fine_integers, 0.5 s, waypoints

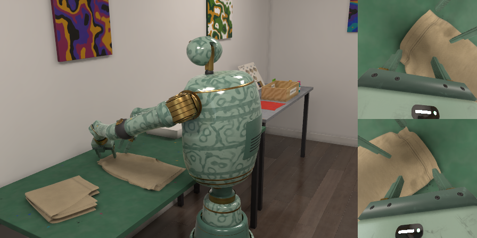R 649 -53 51, 22 46 -86, 90 -43 0, 75. L 659 63 50, 20 -44 -87, -91 -42 0, 76. Base. Camera -674 1398 764, 52 -81 -27, -84 -54 -3
64934,-5277,5126,-23529,-14910,-6444,7520,65899,6272,5006,23607,-15144,6125,7575,0,0,0

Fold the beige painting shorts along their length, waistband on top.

64888,-4897,2526,-23450,-15012,-6416,7520,65868,6144,2397,23623,-15140,6130,7575,4,0,-1
